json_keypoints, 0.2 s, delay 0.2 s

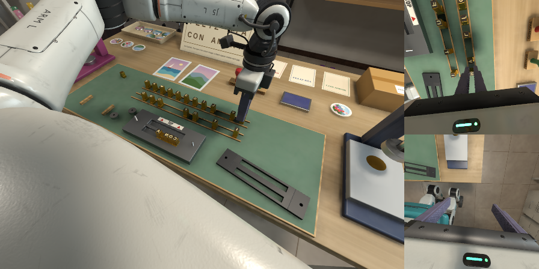R 270 -336 1039, 0 0 -100, 0 -100 0, 128. L 494 147 806, 0 0 -100, 99 12 0, 13. Base. Head 35 53. Camera 131 43 1178, 49 35 -80, 58 -82 0
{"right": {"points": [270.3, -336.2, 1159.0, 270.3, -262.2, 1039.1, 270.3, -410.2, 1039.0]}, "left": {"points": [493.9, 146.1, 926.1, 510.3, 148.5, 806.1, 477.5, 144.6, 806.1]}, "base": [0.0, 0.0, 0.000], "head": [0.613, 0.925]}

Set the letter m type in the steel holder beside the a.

{"right": {"points": [270.2, -336.2, 1159.1, 270.2, -262.2, 1039.1, 270.2, -410.2, 1039.1]}, "left": {"points": [479.7, 159.4, 970.2, 493.2, 161.5, 850.2, 466.3, 158.2, 850.2]}, "base": [-0.1, 0.0, 0.000]}
